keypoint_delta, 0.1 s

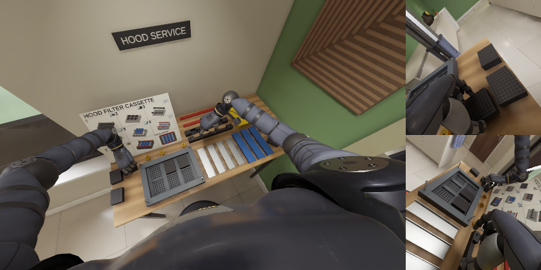R 29 609 389, 0 100 0, -93 0 -38, 42, tips 15 8 124, 15 86 125, 6 44 74, -10 40 66, -22 39 60. L -403 722 242, -1 100 0, -49 0 87, 33, tips 15 -13 124, 15 -79 126, 6 -44 73, -10 -40 65, -21 -39 59. Base. Head -18 58. Camera 748, 0 85 53, 100 0 0

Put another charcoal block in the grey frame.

R500500500496500498504500502t500500499i500500500m500500500r500501499l500500500 L500495500508500487492500514t501485498i501514498m500500497r500500498l501500498 B500500500 E499500
